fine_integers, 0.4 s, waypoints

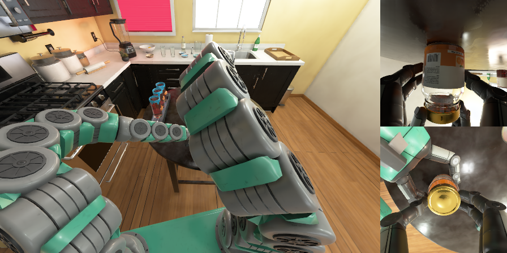R 488 -221 108, 1 0 -100, 94 -35 1, 51, tips 0 -35 145, 12 33 146, -12 33 146. L 487 -218 49, 23 -85 -47, 97 26 0, 62, tips 0 40 145, 12 -40 146, -12 -39 147. Camera 30 -17 590, 70 -14 -70, -20 -98 0
48771,-22104,10797,25810,17818,108,5104,0,-3496,14504,1152,3326,14585,-1151,3310,14607,48740,-21757,4874,13109,17170,-7910,6234,0,3973,14480,1151,-3992,14632,-1152,-3950,14672

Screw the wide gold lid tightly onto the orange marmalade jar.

48860,-22027,10654,30251,8358,64,3644,0,126,13244,1151,354,13654,-1152,342,13737,48734,-21778,4874,13101,17142,-7862,4767,0,224,13301,1151,-894,13944,-1152,-872,13968
